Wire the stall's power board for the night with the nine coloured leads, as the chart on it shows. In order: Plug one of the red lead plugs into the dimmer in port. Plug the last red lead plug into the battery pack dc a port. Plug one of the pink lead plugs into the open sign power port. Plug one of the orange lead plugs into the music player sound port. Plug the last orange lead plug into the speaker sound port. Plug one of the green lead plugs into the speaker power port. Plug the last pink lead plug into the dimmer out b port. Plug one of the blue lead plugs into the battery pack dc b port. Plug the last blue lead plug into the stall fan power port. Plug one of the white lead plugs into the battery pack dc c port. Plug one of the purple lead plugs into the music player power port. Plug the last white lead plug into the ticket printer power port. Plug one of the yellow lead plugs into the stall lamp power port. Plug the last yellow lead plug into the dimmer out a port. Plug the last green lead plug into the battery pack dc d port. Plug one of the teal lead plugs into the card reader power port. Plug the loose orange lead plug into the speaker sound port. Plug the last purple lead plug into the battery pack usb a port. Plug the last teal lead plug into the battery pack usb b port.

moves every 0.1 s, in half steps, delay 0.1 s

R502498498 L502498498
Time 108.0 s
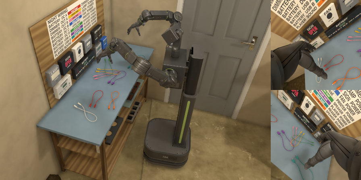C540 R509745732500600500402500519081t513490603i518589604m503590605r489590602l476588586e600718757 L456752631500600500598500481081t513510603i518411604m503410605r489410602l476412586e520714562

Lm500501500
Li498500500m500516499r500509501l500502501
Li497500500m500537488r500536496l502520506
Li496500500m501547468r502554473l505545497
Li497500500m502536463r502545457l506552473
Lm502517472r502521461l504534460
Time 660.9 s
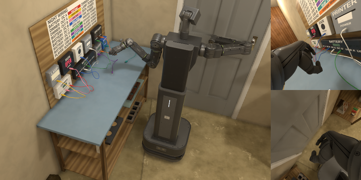C540 R684797753453571553581558493012t514522591i514556592m506537563r492534556l482533550e730740674 L460792720448585491558543569014t514479590i514442591m505463562r492466556l482467550e555811725

L522528524454500435500e515420620
L506544525450512435500e510422598
L491560525449522438500e508428578
L483572522450532442500e503440559
L477580517453538445500e496468530
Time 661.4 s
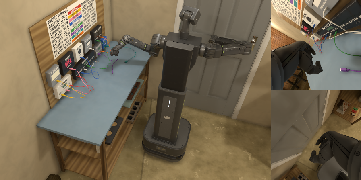C540 R684797753453571553581559493012t514522591i514556592m506537563r492534556l482533550e731740674 L464800724487591460579534551014t514479590i514442591m505463562r492466556l482467550e558795749

L476586514456540451500e490498502
L479590507461540456500e488516484
L482590500471538462500
L485588495478534466500
L486584493483530469500
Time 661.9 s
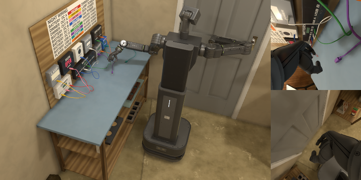C540 R684797753453571553581558493012t514522591i514556592m506537563r492534556l482533550e731740674 L460818726501576435597514518014t514479590i514442591m505463562r492466556l482467550e556794751

L488574492488524474500
L490556494491520479500
L495534495495512487500
L499518496
L500506498
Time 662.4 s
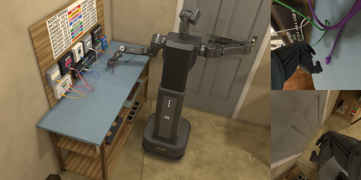C540 R684797753453571553581558493012t514522591i514556592m506537563r492534556l482533550e731740674 L458831725503569428600499503014t514479590i514442591m505463562r492466556l482467550e554797747

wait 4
L499498496
hold
hold
hold
L500504492500504500500t500502500i500499500
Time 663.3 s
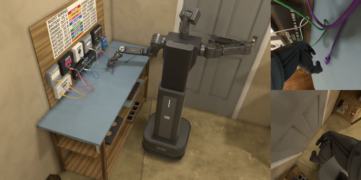C540 R684797753453571553581558493012t514522591i514556592m506537563r492534556l482533550e731740674 L458831725503570428600499503014t514479590i514442591m505463562r492466556l482467550e554797747

L501512485500508500500i500498500
L505524476500512500500
L507532470500514500500
L508538472500512498500
L507534478500510498500
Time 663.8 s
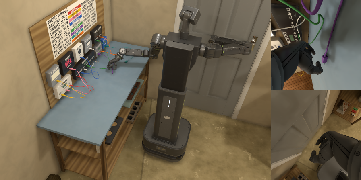C540 R684797753453571553581558493012t514522591i514556592m506537563r492534556l482533550e731740674 L459835721498570428600498496017t514481590i514440591m505463562r492466556l482467550e556800744

L509526486
L513516493
L516510496
L518504498
L518498498
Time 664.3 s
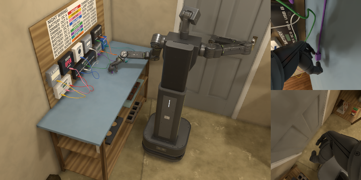C540 R684797753453571553581558493012t514522591i514556592m506537563r492534556l482533550e730740674 L461840719496569428600498492017t514481590i514440591m505463562r492466556l482467550e559802741

L516494498
L509486502
L501476506
L495466515
L491460523
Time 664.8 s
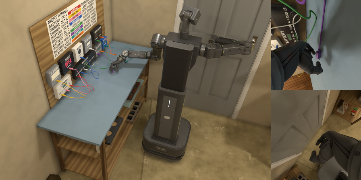C540 R684797753453571553581559493012t514522591i514556592m506537563r492534556l482533550e731740674 L463837719496569428600498492017t514481590i514440591m505463562r492466556l482467550e562802741

L491464525
L493472522
L495484513
L497492505
hold
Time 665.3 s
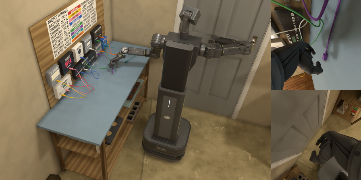C540 R684797753453571553581559493012t514522591i514556592m506537563r492534556l482533550e731740674 L462831724496569428600498493017t514481590i514440591m505463562r492466556l482467550e560799745

hold
hold
L497506495
L493512487
L489524478500500502500
L485534471
